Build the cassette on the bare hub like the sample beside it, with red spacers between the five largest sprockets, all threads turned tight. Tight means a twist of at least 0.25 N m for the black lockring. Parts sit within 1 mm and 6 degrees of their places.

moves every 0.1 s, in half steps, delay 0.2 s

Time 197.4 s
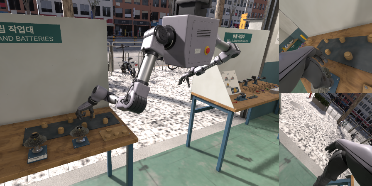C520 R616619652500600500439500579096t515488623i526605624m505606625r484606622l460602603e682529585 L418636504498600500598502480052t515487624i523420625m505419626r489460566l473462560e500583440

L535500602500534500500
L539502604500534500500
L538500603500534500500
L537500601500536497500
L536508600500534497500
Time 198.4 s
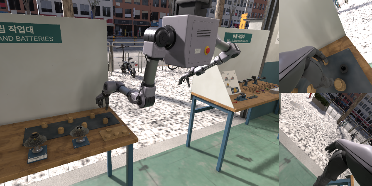C520 R616619652500600500439500579096t515488623i526605624m505606625r484606622l460602603e682529585 L437643556500600500568500426052t515487624i523420625m505419626r489460566l473462560e513592484

L504562517502506499500
L502550506
L500532500
hold
L499504498
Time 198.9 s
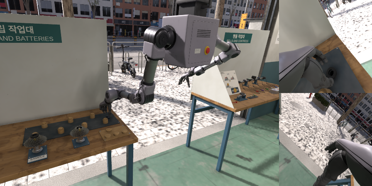C520 R616619652500600500439500579096t515488623i526605624m505606625r484606622l460602603e682529585 L440659563500600500562500421052t515487624i523420625m505419626r489460566l473462560e511591490

hold
hold
hold
L500504500
L500510500
L500516500
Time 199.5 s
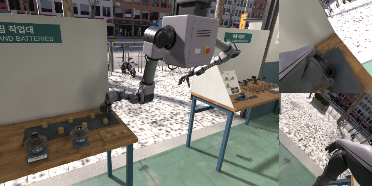C520 R616619652500600500439500579096t515488623i526605624m505606625r484606622l460602603e682529585 L440660562500600500562500421052t515487624i523420625m505419626r489460566l473462560e511591490

L502516499
L500510500
hold
hold
hold
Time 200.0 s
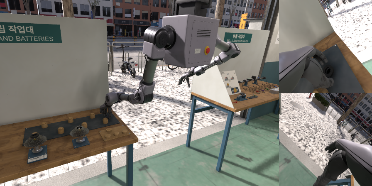C520 R616619652500600500439500579096t515488623i526605624m505606625r484606622l460602603e682529585 L440664562500600500562500421052t515487624i523420625m505419626r489460566l473462560e510591491

hold
L500502500
hold
L500502500
L500502500
L500504500
L500504500
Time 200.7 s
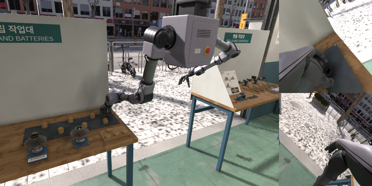C520 R616619652500600500439500579096t515488623i526605624m505606625r484606622l460602603e682529585 L440664562500600500562500421052t515487624i523420625m505419626r489460566l473462560e510591491

hold
L500502500
L500504500
hold
L500502500
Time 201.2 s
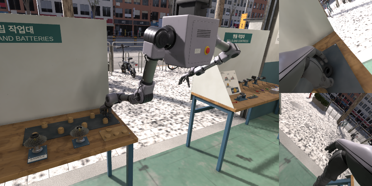C520 R616619652500600500439500579096t515488623i526605624m505606625r484606622l460602603e682529585 L440665562500600500562500421052t515487624i523420625m505419626r489460566l473462560e510591491

hold
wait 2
Lt500496500i500503500m500504500
Lt500492500i499507500m500508500
Lt500489500i499510500m500511500
Lt500489500i499511500m500511500
